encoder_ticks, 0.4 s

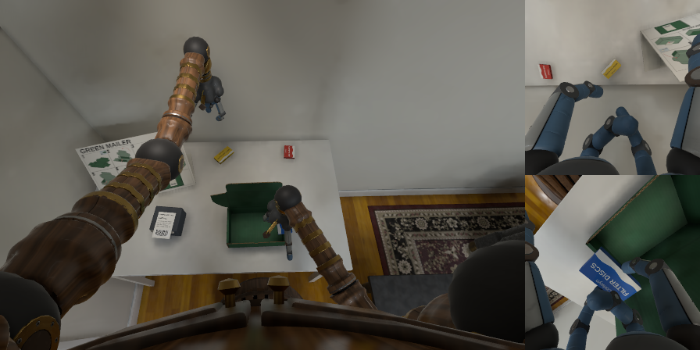R joints -31 -14 5 108 -3 -89 22, 434 -107 151, 11 -3 -99, 99 7 11, 107, tips 0 -152 151, 36 1 180, 0 -25 113, -37 0 180. L joints -1 47 -10 49 7 -96 -38, 851 164 332, 0 0 -100, -68 74 0, 104, tips 0 149 155, 37 1 179, 0 25 113, -23 0 179. Torso joints 713. Base. Camera 103 -4 1139, 48 -3 -88, -6 -100 0
1695,1891,2108,3272,2009,1039,2300,107,0,-152,151,36,1,180,0,-25,113,-37,0,180,2032,2584,1932,2608,2133,960,1612,104,0,149,155,37,1,179,0,25,113,-23,0,179,713,0,0,2048

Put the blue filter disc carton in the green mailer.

1676,2007,2039,3127,2040,1015,2429,107,0,-152,151,28,1,177,0,-25,113,-29,0,178,2031,2585,1932,2607,2134,960,1612,104,0,149,154,37,1,179,0,25,114,-23,0,179,713,0,0,2048
